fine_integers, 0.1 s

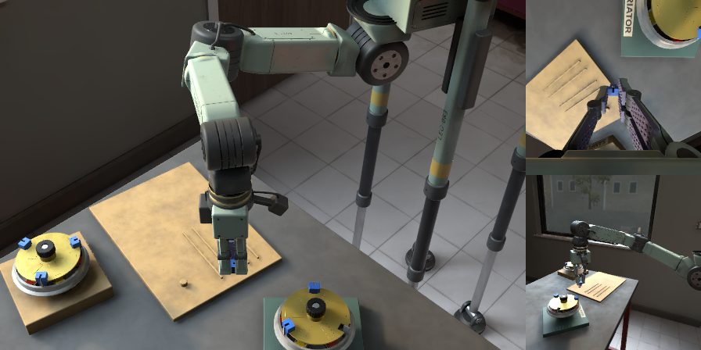R 668 359 919, 0 0 -100, 36 93 0, 16. Base. Camera 889 1048 1780, -27 -68 -68, -93 37 0
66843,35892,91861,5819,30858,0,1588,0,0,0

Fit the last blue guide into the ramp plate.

64061,40174,93897,7220,30561,-1,28,5,-1,-1
